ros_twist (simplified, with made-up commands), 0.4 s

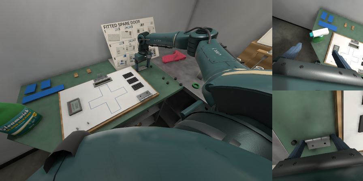R 566 -380 4, -1 0 -100, -2 100 0, 90. L 396 302 309, 46 7 -88, 14 -99 -1, 105. Base. Head -31 49. Camera 96 -40 419, 56 -34 -76, -52 -86 0

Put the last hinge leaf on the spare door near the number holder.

right_twist: {linear: {x: 0.000, y: 0.001, z: -0.005}, angular: {x: 0.00, y: 0.00, z: 0.00}}
right_gripper: {position: 0.090}
left_twist: {linear: {x: 0.000, y: 0.000, z: 0.000}, angular: {x: 0.00, y: 0.00, z: 0.00}}
left_gripper: {position: 0.105}
cmd_vel: {linear: {x: 0.000, y: 0.000}, angular: {z: 0.000}}
head: {pan: 0.00, tilt: 0.00}
